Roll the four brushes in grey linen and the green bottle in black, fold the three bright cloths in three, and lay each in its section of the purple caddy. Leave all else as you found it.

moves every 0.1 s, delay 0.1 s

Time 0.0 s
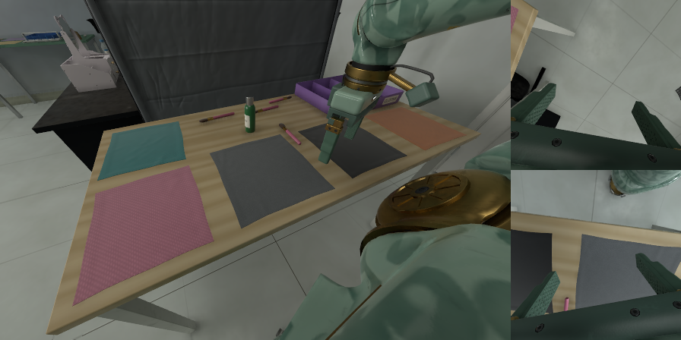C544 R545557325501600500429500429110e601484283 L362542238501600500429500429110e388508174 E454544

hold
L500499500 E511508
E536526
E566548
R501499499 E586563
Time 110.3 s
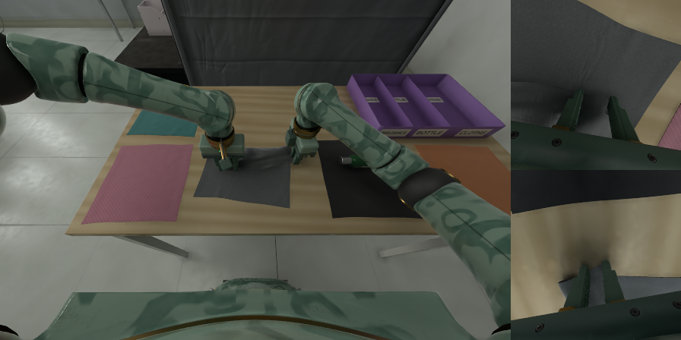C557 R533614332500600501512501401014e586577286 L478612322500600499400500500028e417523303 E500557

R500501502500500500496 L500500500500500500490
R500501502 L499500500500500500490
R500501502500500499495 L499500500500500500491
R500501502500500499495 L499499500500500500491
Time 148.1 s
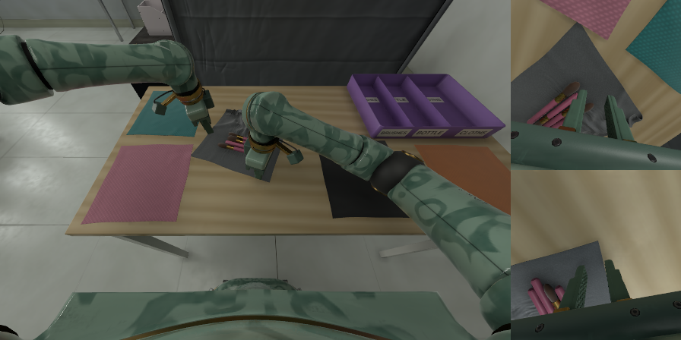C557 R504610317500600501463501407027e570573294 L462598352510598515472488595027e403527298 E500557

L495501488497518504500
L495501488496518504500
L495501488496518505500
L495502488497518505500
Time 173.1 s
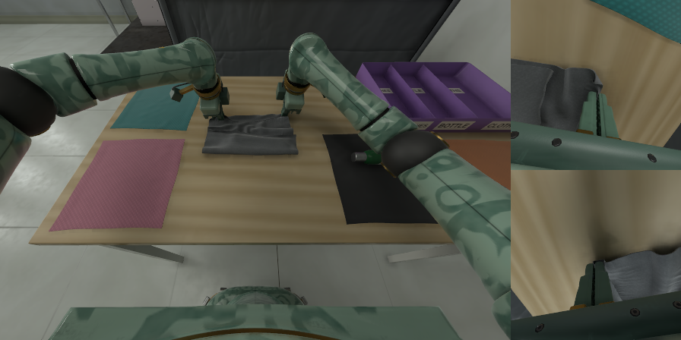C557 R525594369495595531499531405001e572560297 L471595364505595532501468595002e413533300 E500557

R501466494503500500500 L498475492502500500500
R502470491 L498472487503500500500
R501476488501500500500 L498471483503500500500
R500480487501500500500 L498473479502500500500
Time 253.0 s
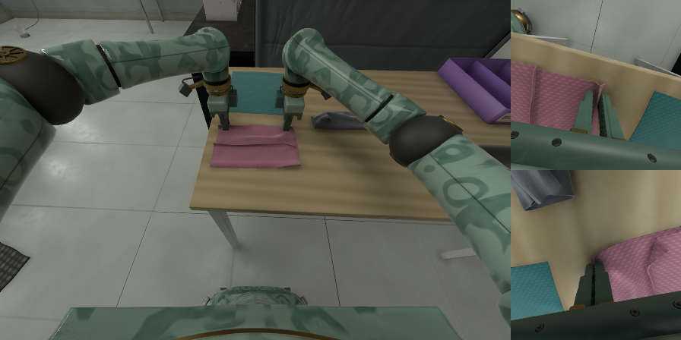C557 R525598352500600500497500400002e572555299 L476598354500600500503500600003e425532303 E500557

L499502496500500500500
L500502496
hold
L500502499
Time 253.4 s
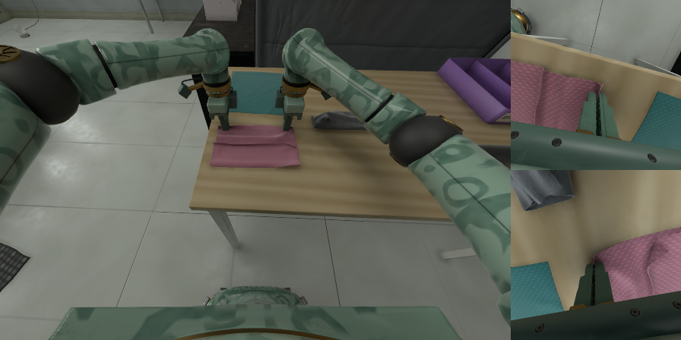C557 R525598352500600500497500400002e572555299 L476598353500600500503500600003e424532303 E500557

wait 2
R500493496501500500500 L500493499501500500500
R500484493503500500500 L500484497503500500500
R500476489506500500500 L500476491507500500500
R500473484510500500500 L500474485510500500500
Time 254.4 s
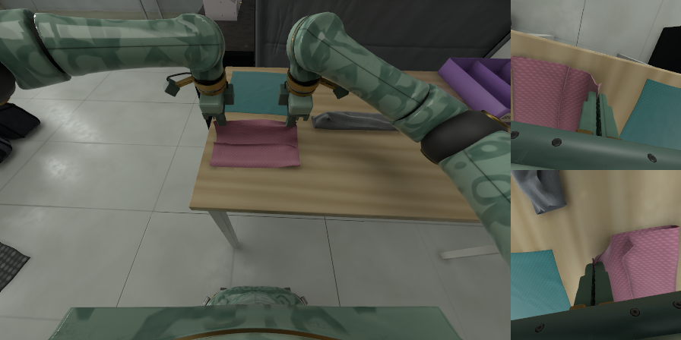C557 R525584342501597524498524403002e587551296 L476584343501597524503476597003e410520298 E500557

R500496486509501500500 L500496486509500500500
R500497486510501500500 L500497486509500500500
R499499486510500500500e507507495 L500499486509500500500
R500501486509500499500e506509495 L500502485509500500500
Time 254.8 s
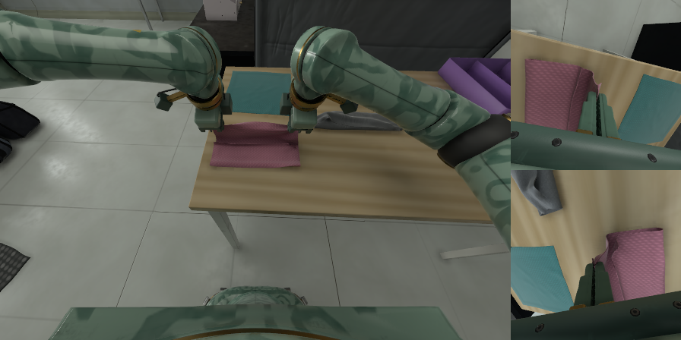C557 R525583335501592538497538408001e591552294 L475582337501592539503461592003e406518296 E500557

R500503486509500499500e505507495 L499503486509500500500
R500505485510500499500 L499504485509500500500
R500510481513500499500 L500510481512500500500
R500516479515501500500 L500516478515500500500
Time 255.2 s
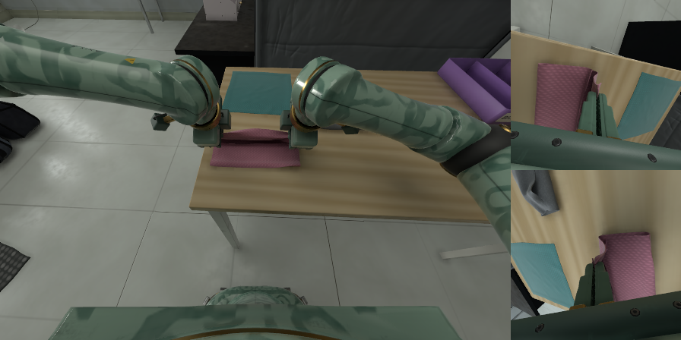C557 R525585329502585552498552415001e593556292 L475584330501586552502448586003e405519296 E500557

R500519480512501500500 L500519479512500500500
R500518483507500500500 L500519483507500500500
R500516488 L500516488503500500500e506509504
R500513492 L500512492e505506503
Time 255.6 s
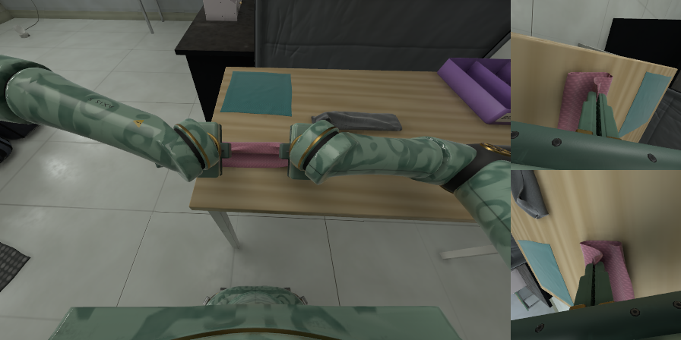C557 R525592321502577564498564423001e594562288 L475591323502577564502436577003e407524297 E500557

R500506496 L500506496e502503502
hold
hold
hold
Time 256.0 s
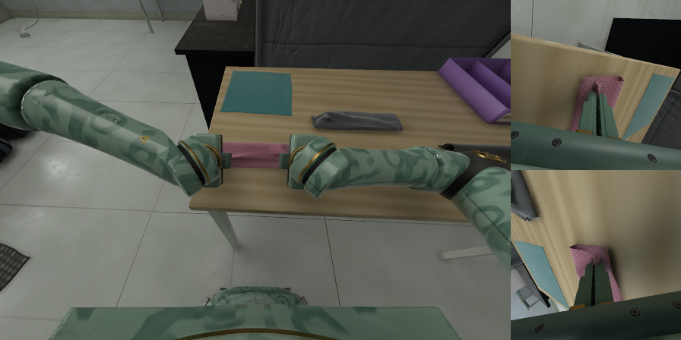C557 R524595319502577564498564423001e594565287 L475594321502577564502436577003e408525298 E500557

hold
R502500499502500500500 L499499499502500500500
R503499498503500500500 L499499498503500500500
R504498497503500499500 L500499497503500500500
R504498497503500499500 L500498497503500500500
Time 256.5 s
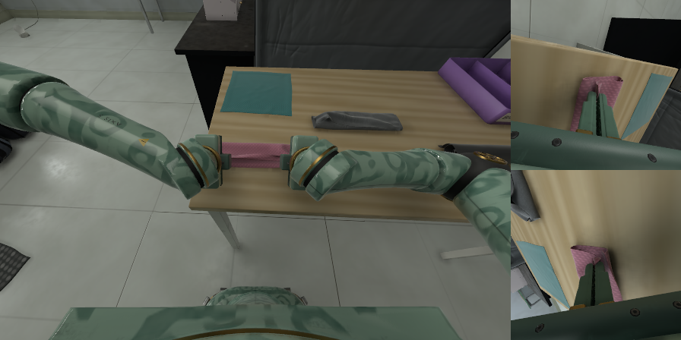C557 R525595319501575566498566425001e595565287 L475594320502575566502434575003e408525298 E500557

R503499498503501500500 L499499498502500500500
hold
hold
hold
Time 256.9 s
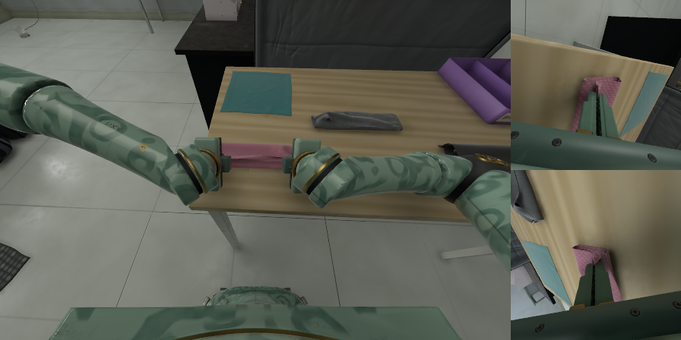C557 R526594318502573568498568427001e596566286 L475594320502573568502432573003e409526298 E500557

R501500501494500499510 L499500500495500501504
R501500501489500500506 L499500500489500501505
R500499500487500500500 L499500500487500500500
R500500499486500500500 L500499500487500500504
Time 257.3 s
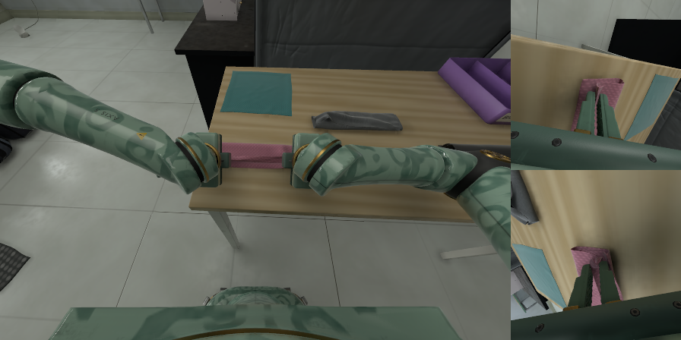C557 R526595318502581558498558419011e596563287 L474594320502581558503442581005e406524297 E500557

R499499500486499500500 L500499500486500500500
R499499499486499501500 L500499500486500501503
R500500499486500501507 L500500499486500501500
R500501498485500500511 L500501498484500500504
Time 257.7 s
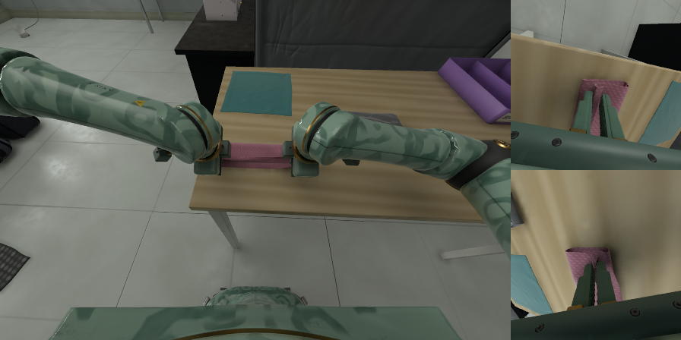C557 R526595318501592540497540408007e596559289 L475594320501592540503460592012e405521296 E500557

R500500497484500500500 L500501497483500500500
R499500496483500501500 L499500497484500500500
R499500495485500501500 L500500495485500500500
R500500494486499500500 L500501494486500500500
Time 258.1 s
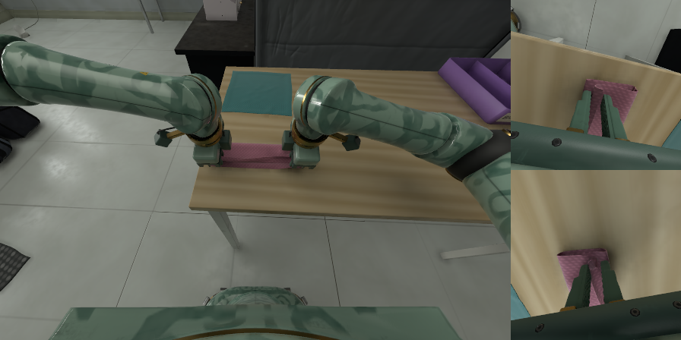C557 R526595317501598519497519402016e595555291 L474594319501598519503481598016e405521296 E500557

R500501493487499500500 L500501493487500500500
R500501492488500501500 L500501492488500500500
R500500490492500500500 L500500490493500500500
R500499487e501501499 L500499487498500501503
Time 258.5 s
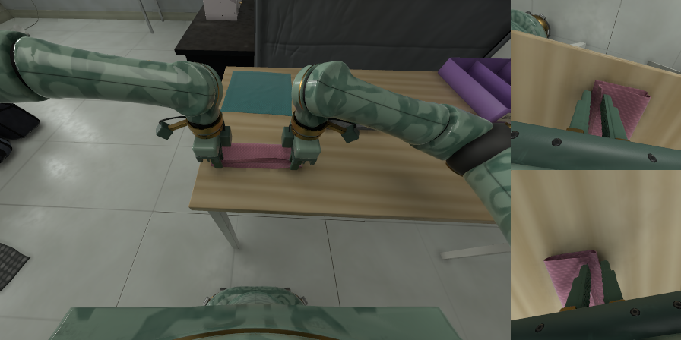C557 R526596314500600501497501400016e594553292 L474595316500600501503499600016e407522297 E500557

R499495486500500500500 L499495486
R500490488500500500509 L500490488500500500506
R500481493500500500500 L500481493
R500475497 L500475497
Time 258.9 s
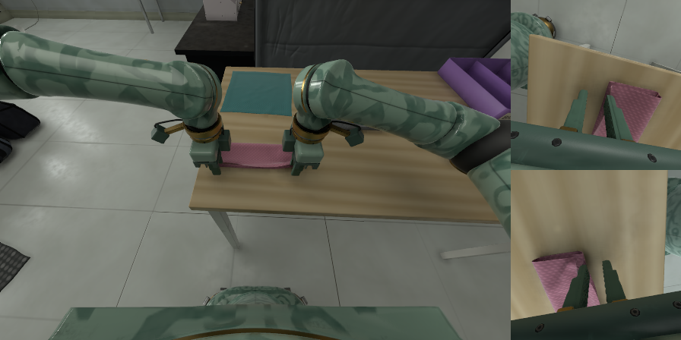C557 R526593309500600500497500400025e594552292 L474592311500600500503500600025e406520296 E500557

R500482498 L500482499
hold
R500500500
hold
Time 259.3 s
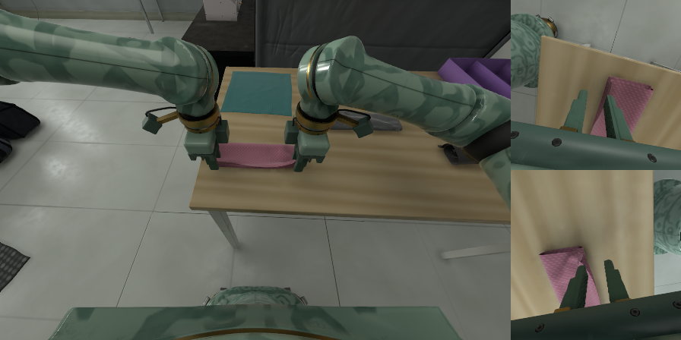C557 R526587309500600500497500400025e595546294 L474586311500600500503500600025e405515295 E500557

hold
hold
B501501499
B503502498
B506504496
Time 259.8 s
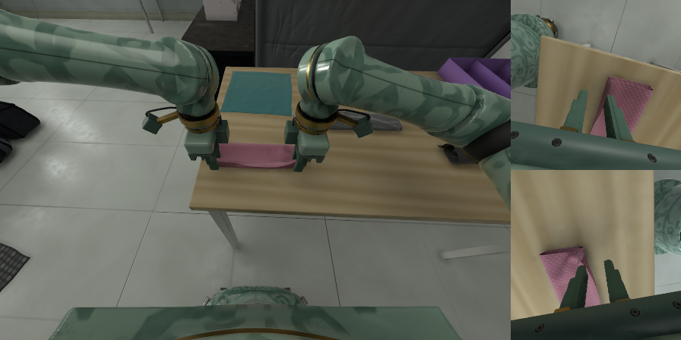C557 R526587309500600500497500400025e594546294 L474586311500600500503500600025e405515295 E500557

B510506494
B513507493
B515508491
B517510489
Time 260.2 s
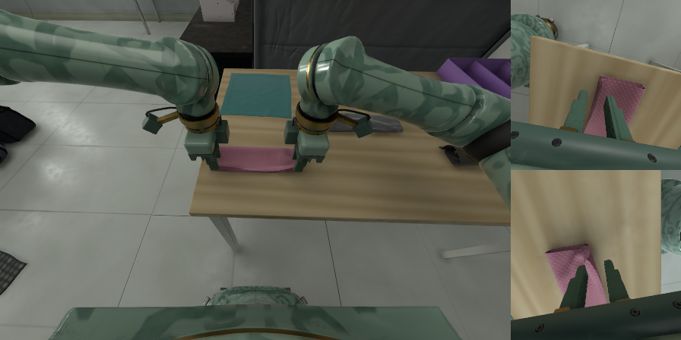C557 R526587309500600500497500400025e595546294 L474586311500600500503500600025e406515295 E500557

L500499499 B518511489
B519511489
B519511489
B519510488
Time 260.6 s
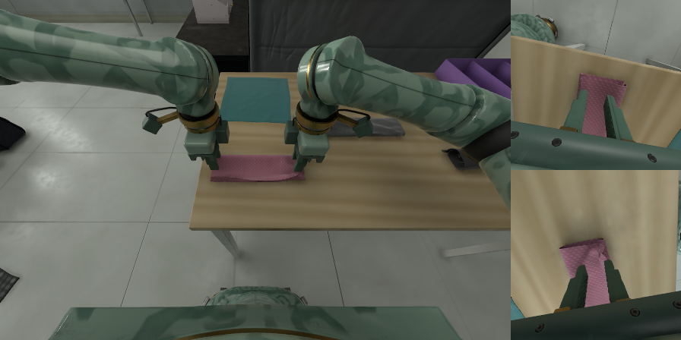C557 R526587309500600500497500400025e595546294 L474586310500600500503500600025e406515295 E500557

B518510489
B516509491
B513507492
B510506494
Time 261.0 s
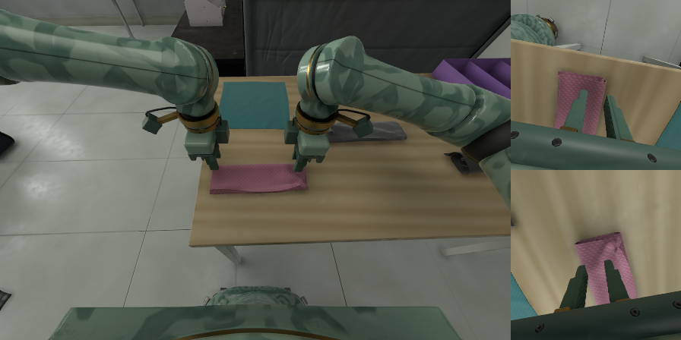C557 R526587309500600500497500400025e595546294 L474586310500600500503500600025e406515296 E500557

B507505495
B504502498
hold
hold
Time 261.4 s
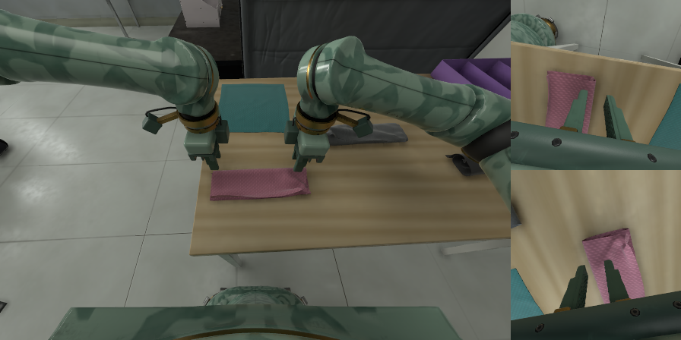C557 R526587309500600500497500400025e595546294 L474586310500600500503500600025e406515295 E500557

hold
hold
hold
R500499502 L500499503
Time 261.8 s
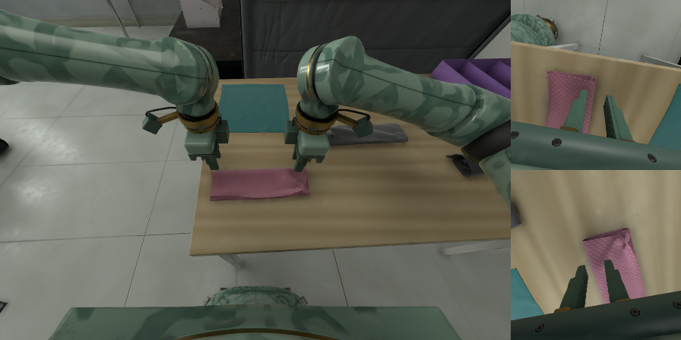C557 R526587309500600500497500400025e595546294 L474586310500600500503500600025e405515295 E500557

R497499514 L499500519
R494500528500499500500 L497500537500499500500
R494501534 L497501544500498500500
R495501533 L497501543
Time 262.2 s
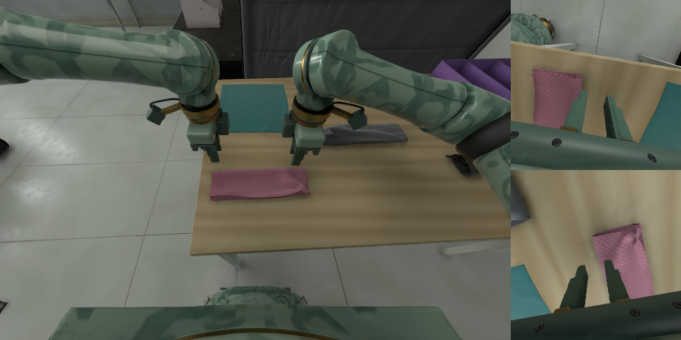C557 R524587317500600499498499400025e590546296 L474587321500600500502500600025e408518297 E500557

R496500532501499501500 L498501539501499500500
R496501532e483508505 L498502536501499500500
R497502531501499500500 L499506533
R497502530501499500500 L499510531501499500500
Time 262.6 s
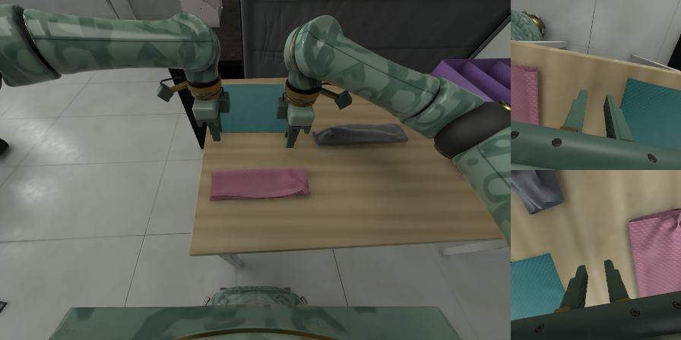C557 R523588332500600499499499400025e583548298 L473588338500600499501501600025e414522300 E500557

R498505529 L500514528
R498509528 L500515524
R499514527 L500510514
R500516524501500500500
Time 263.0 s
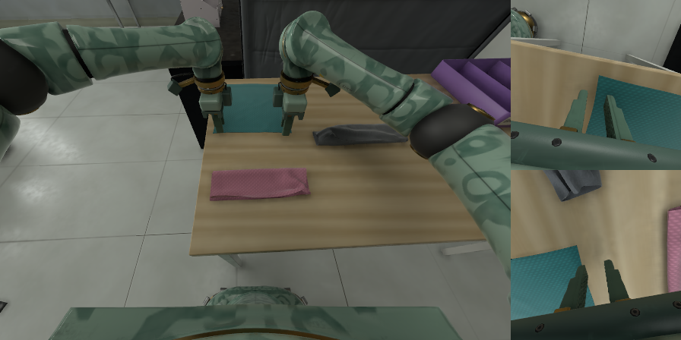C557 R522591344500600499500499400025e575551299 L473594349500600499500501600025e420528302 E500557

R501511514
R500503505
L501499499500500500500
hold
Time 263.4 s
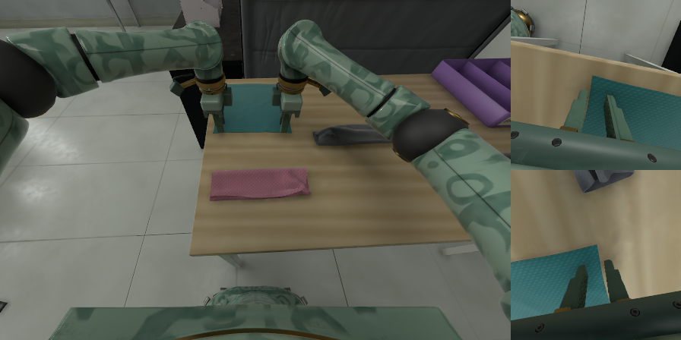C557 R522594350500600500500500400025e572552300 L473594350500600500500500600025e420528302 E500557

L500500500
R501502500 L500502500
R501504501 L500504500
R501505501 L500506500
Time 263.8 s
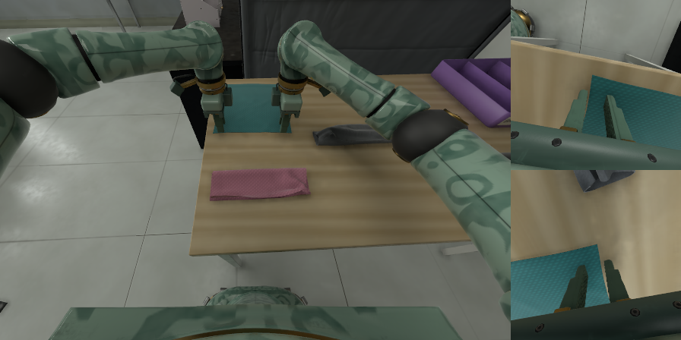C557 R523595350500600500500500400025e572553300 L473595350500600500500500600025e420528302 E500557

R501506500 L500506500
R502506500 L500505500
R502504501500500500497 L500504500500500500497
R501502501 L500503501
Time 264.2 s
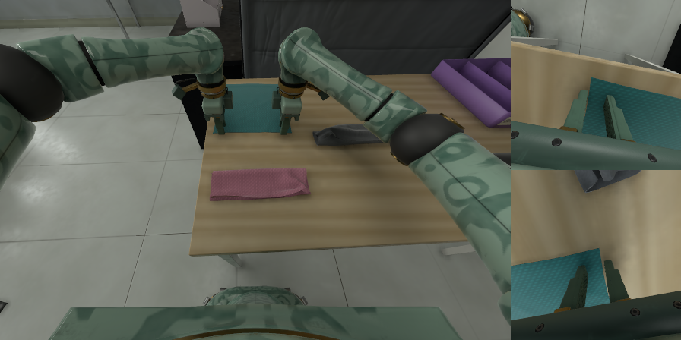C557 R523598350500600500500500400025e572554299 L473597350500600500500500600025e420530302 E500557

R500501501500500500496 L500501501500500500496
R500501502 L500501502
R500501502500500500496 L500501502500500500497
R500501502 L499501502
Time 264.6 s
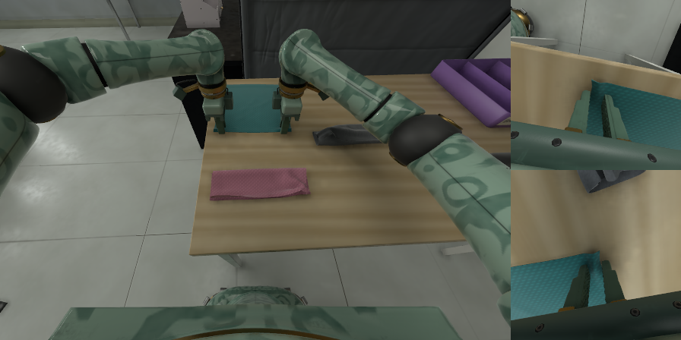C557 R523598352500600500500500400015e572555299 L473598351500600500500500600016e421530302 E500557

R500501502500500500497 L499501501500500500496
R500501502 L500501502
R500501502500500500494 L500501502500500500494
R500501503500500500494 L500501503500500500494
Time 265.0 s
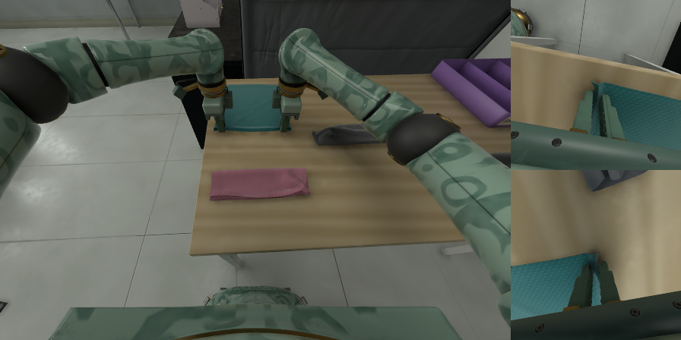C557 R523598352500600500500500400003e571554300 L473598352500600500500500600003e422531303 E500557

R500501503 L500501504
R500501503
hold
R500501500
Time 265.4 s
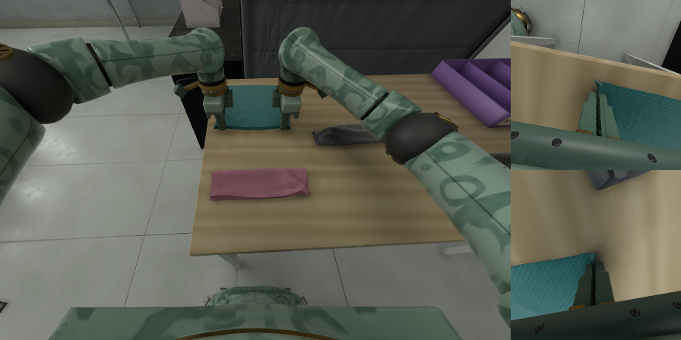C557 R523598354500600500500500400003e570554300 L473598353500600500500500600003e423531303 E500557

hold
hold
R500493497 L499493497
R500486492 L499486493
R501481483 L500482484
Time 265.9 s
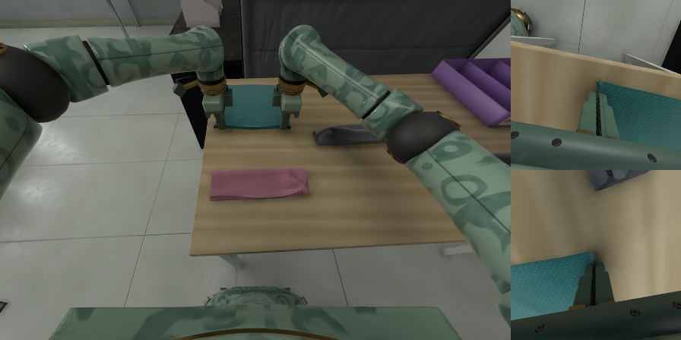C557 R523596352500600500500500400003e570553299 L473596352500600500500500600003e422530302 E500557

R501482473 L501482474
R501486466e521497496 L501487466e481482493
R500491462 L500492461
R501495460 L500495459
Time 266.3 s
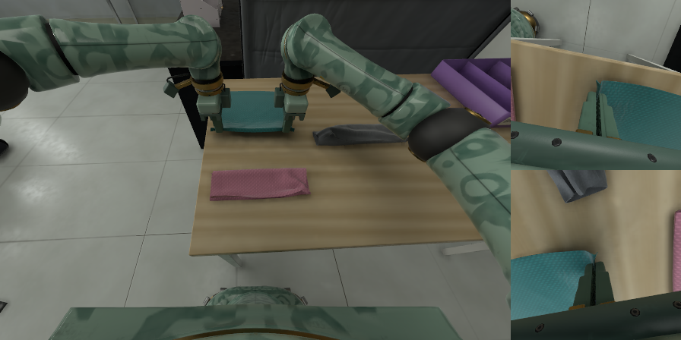C557 R523590340500600501500501400003e578551299 L473590341500600501500499600003e415524300 E500557

R501496459 L500496459
R501497460 L501497461
R500497463 L501497463
R500498467 L500498467
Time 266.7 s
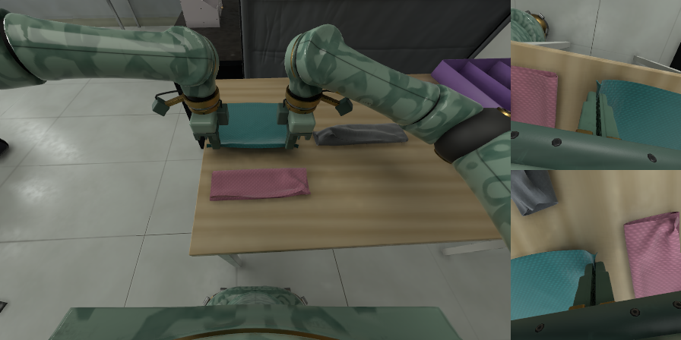C557 R523589322500600501500501400003e589548296 L473588322500600500500500600003e407518296 E500557

R500498471e508498497 L500498471
R500498476e505500497 L500499476
R500498482 L500499482
R500499490 L500499490
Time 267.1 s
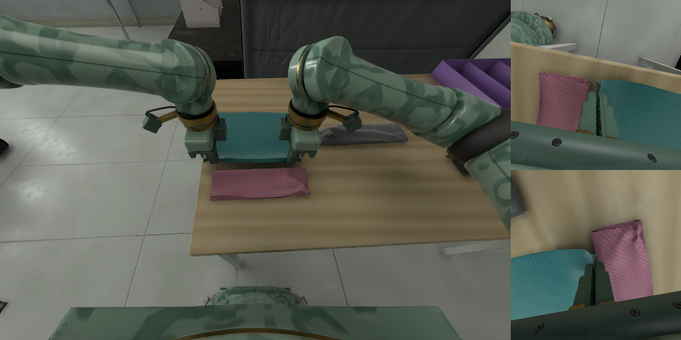C557 R523588312500600500500500400003e591548295 L473588312500600500500500600003e405517295 E500557

R500500497500500500500
hold
hold
R500495504495500500500 L500495504496500500500
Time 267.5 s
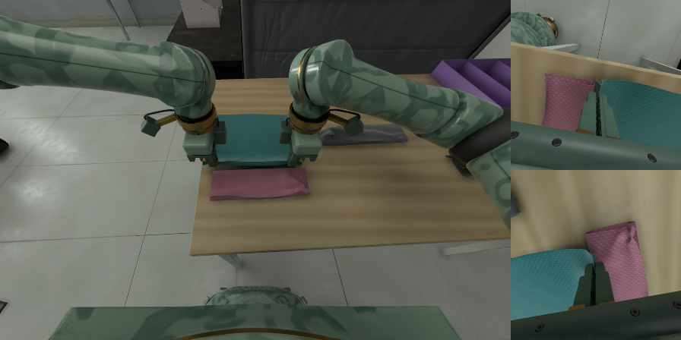C557 R523588311500600500500500400003e592548295 L473588311500600500500500600003e404516295 E500557

R500490510491500500500 L500491510491500500500
R500489515489499500500 L500489516489500500500
R500490519488499500500 L500490519488500500500
R500492522488500500500 L500492522488500500500
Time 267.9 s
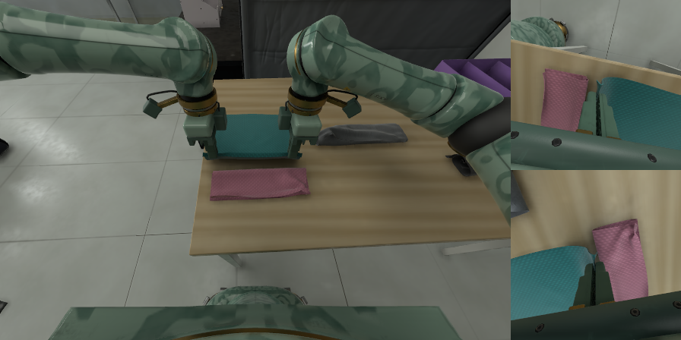C557 R523584317500599484500484401003e588543297 L473584317500599484500516599003e408516296 E500557

R499495523488500500500 L500495523487500500500
R499500525487500500500 L499500525487500500500
R499506526486500500500 L499505526487500500500
R499512524487499500500 L500512525487500500500
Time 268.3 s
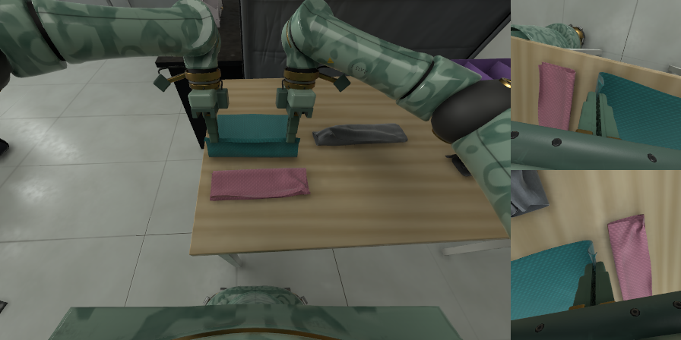C557 R523584329499593464500464407003e577540301 L473583329500593464500536593003e419520301 E500557

R499517522489499499500 L500516523489500500500e533529510
R499520519492500499500 L500519519492500500500e529534507
R499520515496500500500 L499521514495500500500e525529504
R500518509499500500500 L499518509e517522502
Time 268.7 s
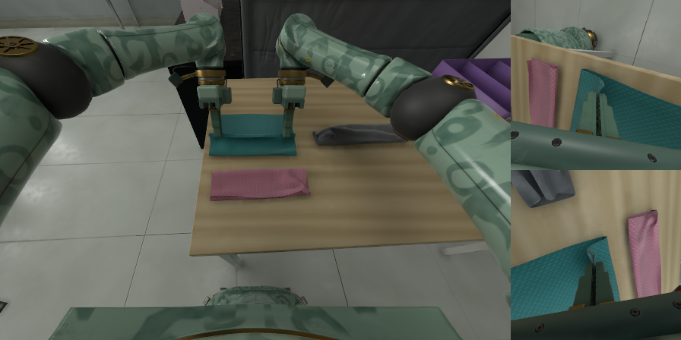C557 R523590336500588452500452412003e565541302 L473590336501588452500548588003e430530303 E500557

R500514504 L500514505e509517500
R500509501 L500508502
hold
hold
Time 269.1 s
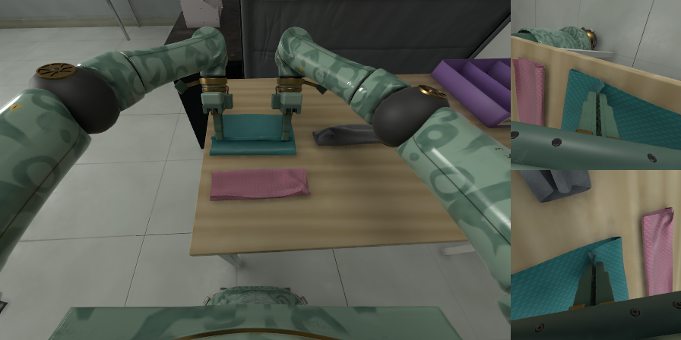C557 R523596339500588452500452412003e560544302 L473595339500588452500548588003e435537304 E500557

hold
R500500501505500500504 L500500501506500501504
R500500502511500500506e524501499 L500500501511500501506
R501499501514501500500 L500499501513500500500
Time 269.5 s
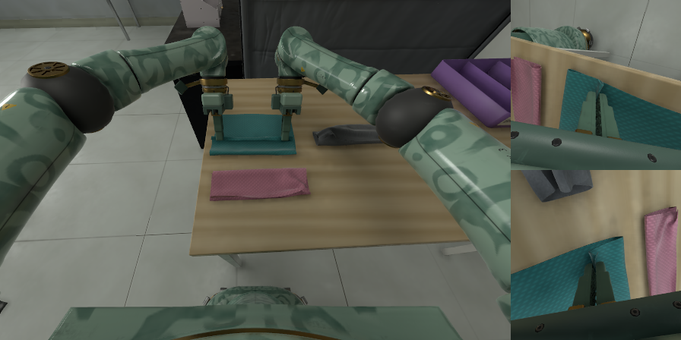C557 R523596339500590457500457410008e561545302 L473595339499590457500543590008e433537304 E500557

R501498501514501500503 L500499502514500499504
R500499502513500501500 L500500502514500499500
R500500503513500501503 L500500502513500500500
R500501504513500500500 L500500503513500500500
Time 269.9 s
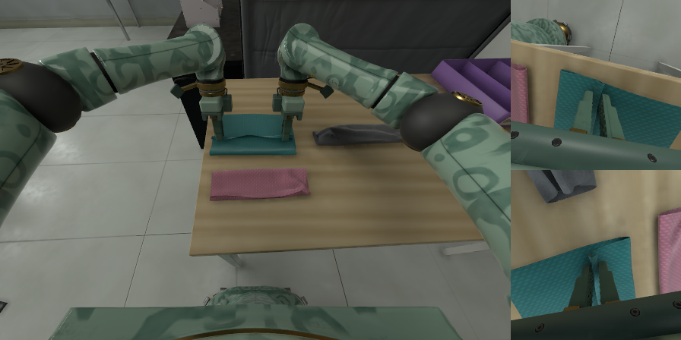C557 R523596340500598479500479402013e574547301 L473596340500598478500522598011e421535302 E500557

R500501503513501500500 L500500504513500500500
R500500504510501500500 L500500504510500500500
R501499506508500500500 L500500505508500500503
R500500507507500500500 L500500506507500500500
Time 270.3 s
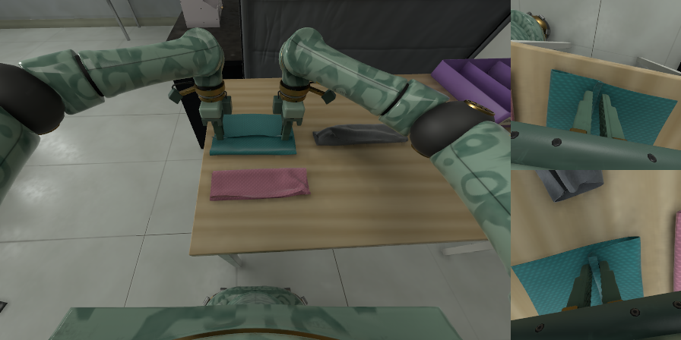C557 R523596342500600494500494400013e578549299 L473596342500600494500506600014e416535301 E500557

R500500507506500500500 L500500507506500500500
R500499510 L500500511
R500499514501500500504 L499499515501500500504
R500495518 L499494518
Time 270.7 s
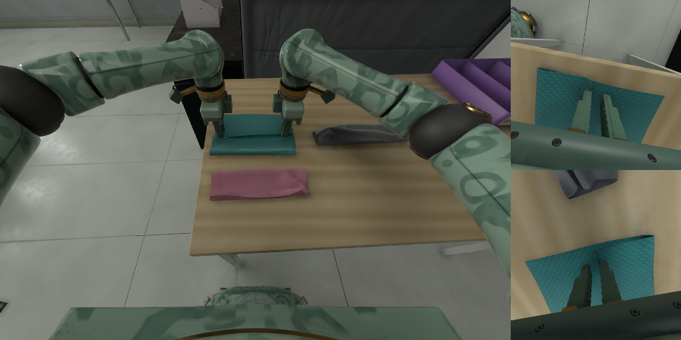C557 R523596346500600500500500400013e578549299 L473596346500600500500500600019e416535301 E500557

R500491520500500500511 L500490520500500500507
R500489524 L500488525
R499491529 L500491529
R498500530 L500499530
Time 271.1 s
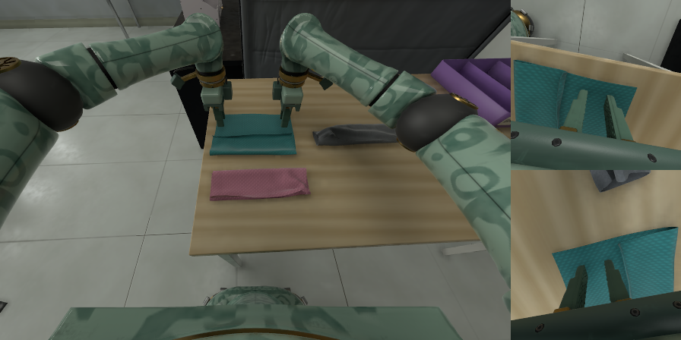C557 R523592358500600499500499400026e567545302 L473592358500600499500501600025e426535303 E500557

R499507526 L500507527
R500506516 L500506516
L500502505
hold
